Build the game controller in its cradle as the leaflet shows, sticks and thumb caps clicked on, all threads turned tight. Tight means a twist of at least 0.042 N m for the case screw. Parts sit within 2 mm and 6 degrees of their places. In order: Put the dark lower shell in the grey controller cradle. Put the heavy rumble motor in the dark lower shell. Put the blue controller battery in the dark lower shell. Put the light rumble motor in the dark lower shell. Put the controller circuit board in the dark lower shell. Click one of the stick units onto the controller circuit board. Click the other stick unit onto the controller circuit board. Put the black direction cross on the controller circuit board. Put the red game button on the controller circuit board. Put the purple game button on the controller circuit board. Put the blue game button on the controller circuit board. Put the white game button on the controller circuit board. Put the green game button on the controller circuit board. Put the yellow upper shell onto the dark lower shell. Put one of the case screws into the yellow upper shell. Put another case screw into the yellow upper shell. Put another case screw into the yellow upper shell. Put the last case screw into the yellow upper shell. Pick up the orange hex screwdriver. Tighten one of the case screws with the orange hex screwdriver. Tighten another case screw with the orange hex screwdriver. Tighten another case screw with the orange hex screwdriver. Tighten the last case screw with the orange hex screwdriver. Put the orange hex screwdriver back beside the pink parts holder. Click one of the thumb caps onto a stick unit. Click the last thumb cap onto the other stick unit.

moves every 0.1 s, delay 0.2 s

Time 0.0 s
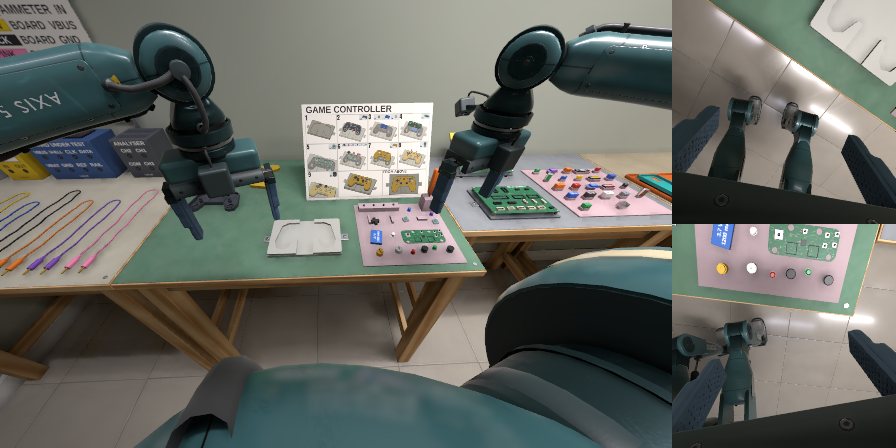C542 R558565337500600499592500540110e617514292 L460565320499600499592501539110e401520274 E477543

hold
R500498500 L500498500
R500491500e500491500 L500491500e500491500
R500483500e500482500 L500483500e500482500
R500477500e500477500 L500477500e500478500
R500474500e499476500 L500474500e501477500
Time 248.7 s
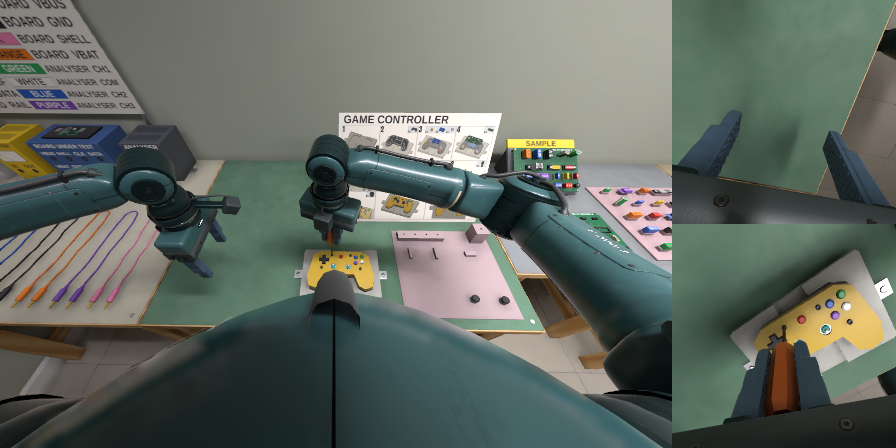C551 R497609326501600501590500456019e569565312 L435606312500600500500500400075e373546270 E500552

R500502500500514500500e502497501
hold
hold
R500501500499492500500
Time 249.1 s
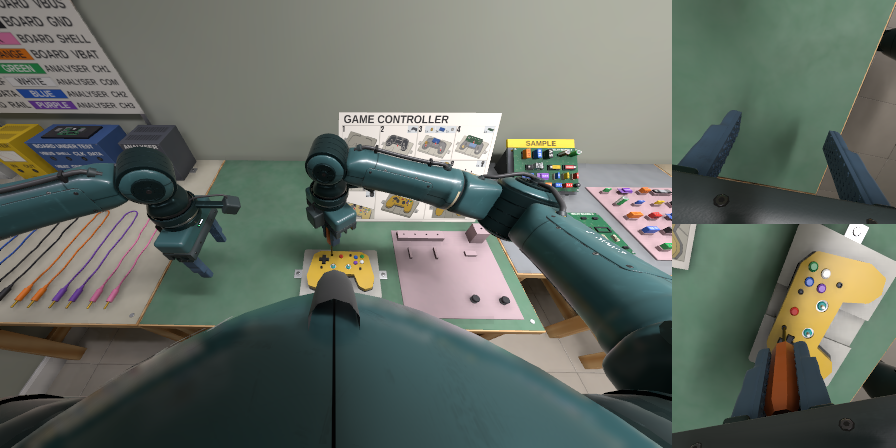C551 R497608326501600500558500419019e569564312 L435606312500600500500500400075e373546270 E500552

R500501500499483500500
R500501500500487500500
hold
R501498500
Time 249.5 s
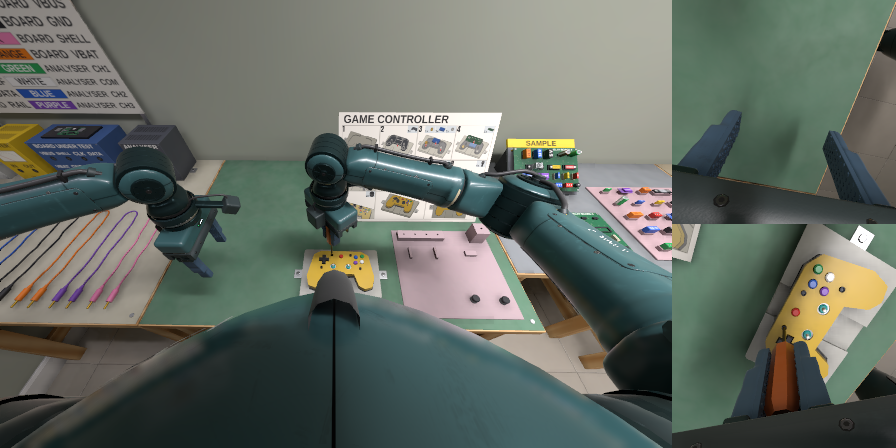C551 R497608326501600500567499426019e569564312 L435606312500600500500500400075e373546270 E500552

R501496500
hold
hold
hold
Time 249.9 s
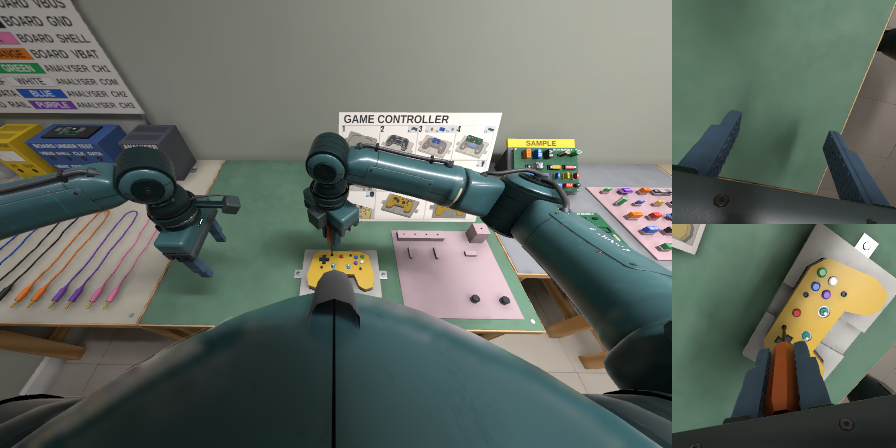C551 R497608326501600500570500429019e569563312 L435606312500600500500500400075e373546270 E500552

R499493499500497500500
R498487498500491500500
R497489497500474500500
R497495497500457500500
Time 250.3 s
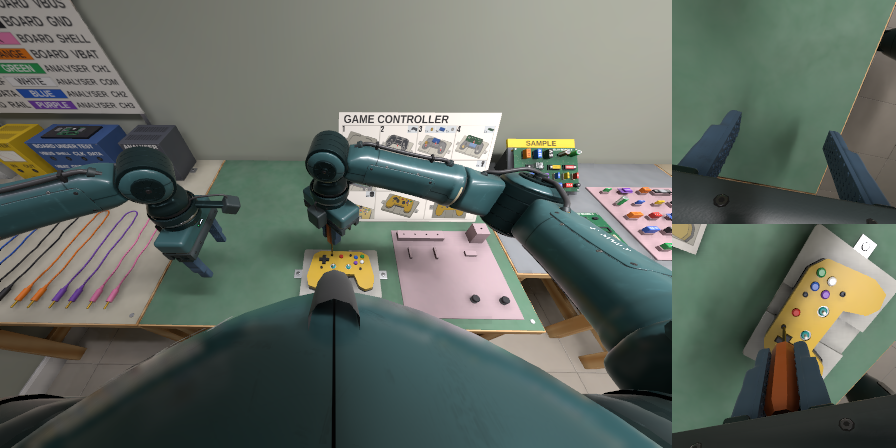C551 R497605326501600500573500431019e569562313 L435606312500600500500500400075e373546270 E500552

R497498496500448500500e502489503
R498498497500445500500e502488503
R498499497500444500500
R498499497500444500500
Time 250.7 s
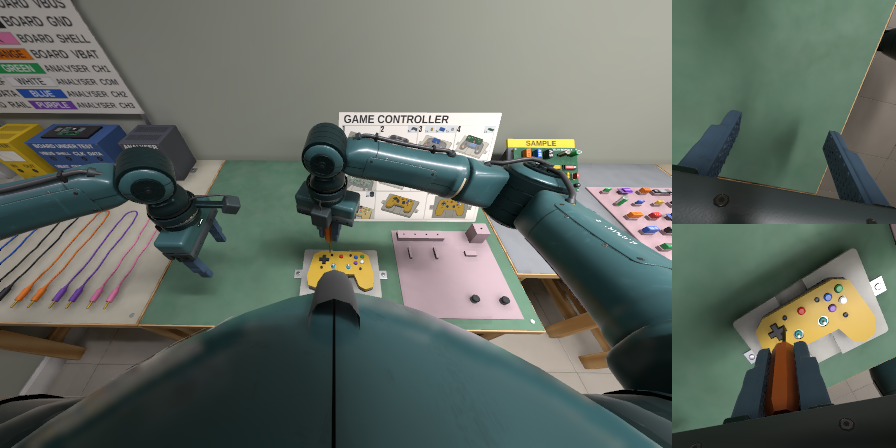C551 R496603325500600501598500479019e569559314 L435606312500600500500500400075e373546270 E500552

R498499497500444500500
R498499497500443500500
R498499497500443500500
R498499497500443500500
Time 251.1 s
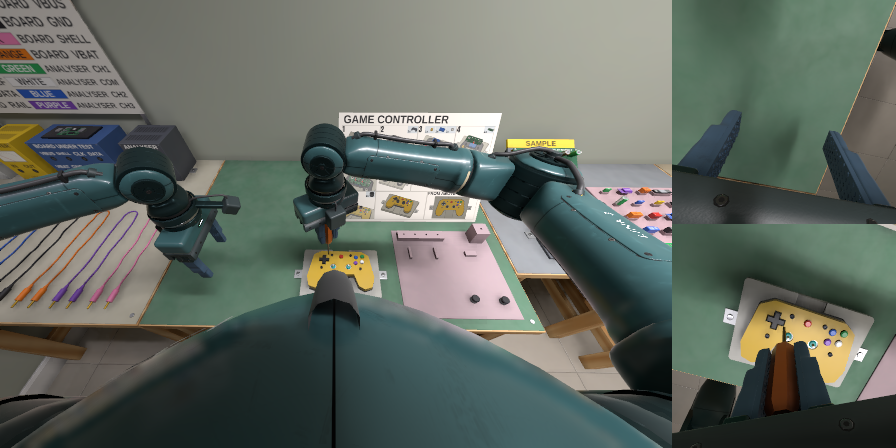C551 R495603323499600501580500560019e570555315 L435606312500600500500500400075e373546270 E500552

R498499497500443500500e500491502
R498499498500444500500
R498499498500444500500
R498499498500443500500
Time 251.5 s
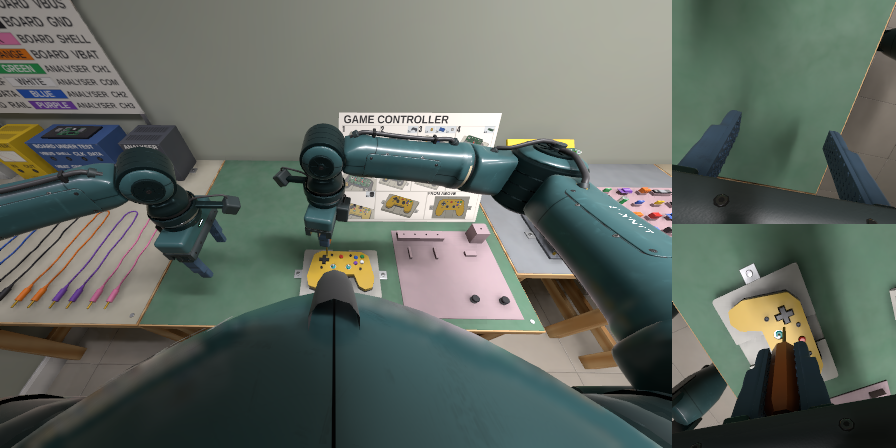C551 R494603322499600499507501600019e569552316 L435606312500600500500500400075e373546270 E500552

R498499497500443500500
R498499497500443500500
R498499497500444500500e497491502
R498499497500443500500
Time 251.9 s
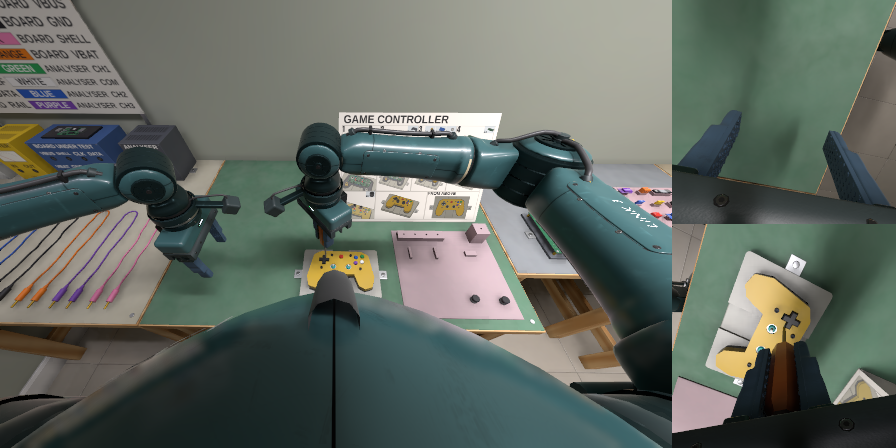C551 R493602321499600498429501570019e568550316 L435606312500600500500500400075e373546270 E500552

R498499497500443501500
R498499497500443501500
R498499497500443500500
R498499497501444500500
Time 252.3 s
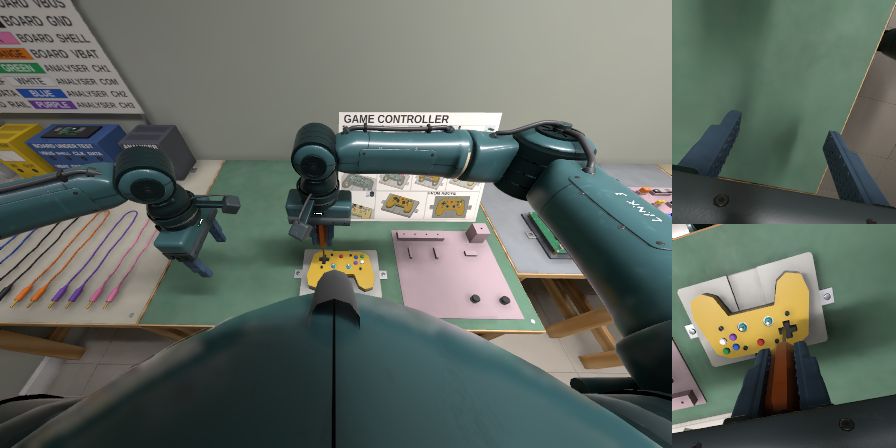C551 R492602320500600498400500492019e567547317 L435606312500600500500500400075e373546270 E500552

R498499497500446500500
R498500496500451500500e497494501
R498502497500465500500
R498504498500479500500
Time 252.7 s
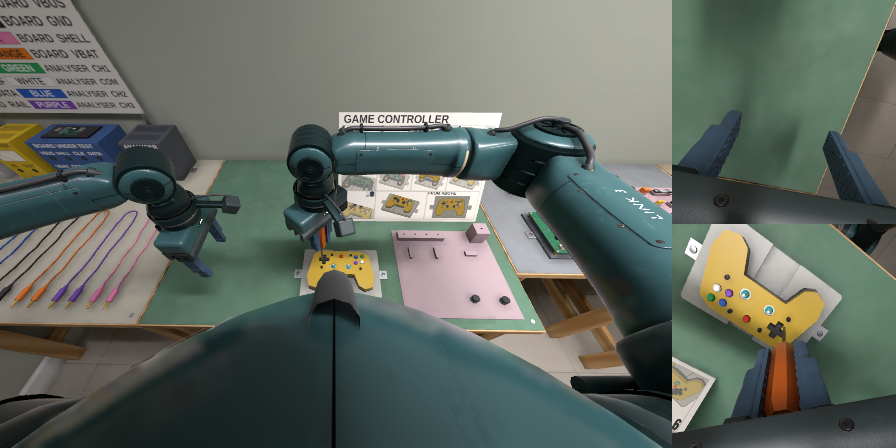C551 R491601318501600498440500420019e566546317 L435606312500600500500500400075e373546270 E500552

R499503499500491500500
hold
R500500500500500500500
hold
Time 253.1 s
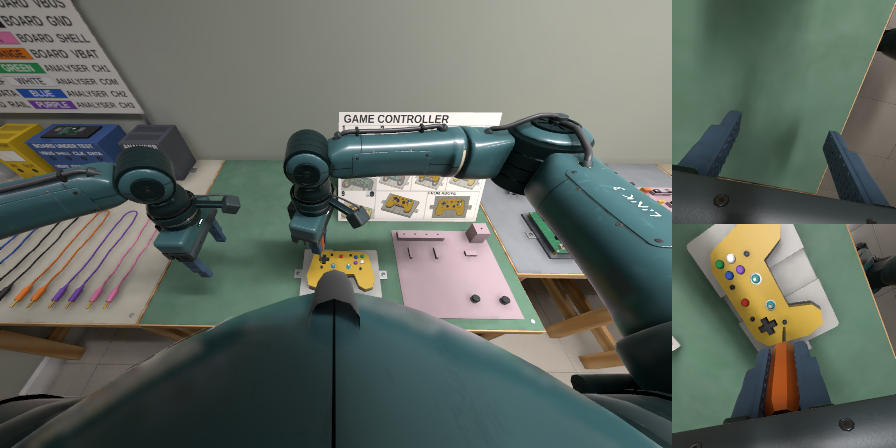C551 R491602317502600499473500404019e565545317 L435606312500600500500500400075e373546270 E500552

hold
R500505500
R500509500
R500510500
R500509500
